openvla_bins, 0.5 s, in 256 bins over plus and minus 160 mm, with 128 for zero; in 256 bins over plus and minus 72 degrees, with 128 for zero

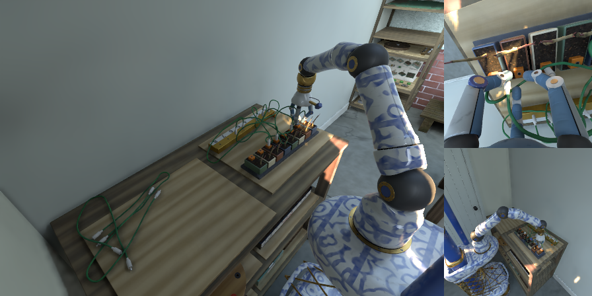R 354 -129 1109, 4 78 63, -100 4 1, 25, tips 0 -19 146, 16 10 147, -22 10 147. Base. Camera 1537, -3 -78 -63

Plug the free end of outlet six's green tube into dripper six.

128 128 128 128 128 128 43 128 128 128 128 128 128 131 128 128 128 128 128
